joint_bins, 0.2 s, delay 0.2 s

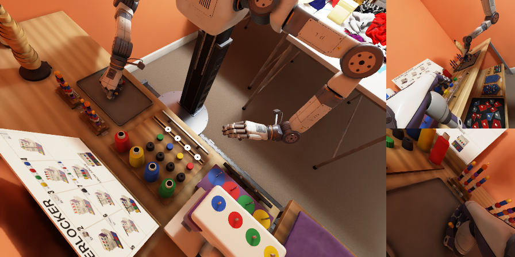R joints 16 30 -50 105 11 -61 37, 476 -96 760, 0 0 -100, 95 31 0, 2, tips 18 34 106, 18 57 107, 7 44 68, -10 41 61, -22 41 56. L joints 39 97 -111 96 28 60 17, 260 428 849, 34 -43 -84, -51 66 -54, 96, tips 15 12 123, 21 -106 124, 4 -106 125, -13 -107 122, -28 -104 102. Torso joints 746. Base. Camera 790 448 1550, -50 -19 -85, -65 73 22

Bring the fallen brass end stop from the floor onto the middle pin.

129 130 130 130 135 128 127 0 128 128 128 128 128 128 128 128 128 128 128 128 128 128 128 128 128 128 128 128 128 128 255 128 128 128 128 128 128 128 128 128 128 128 128 128 128 128 128 128 128 128
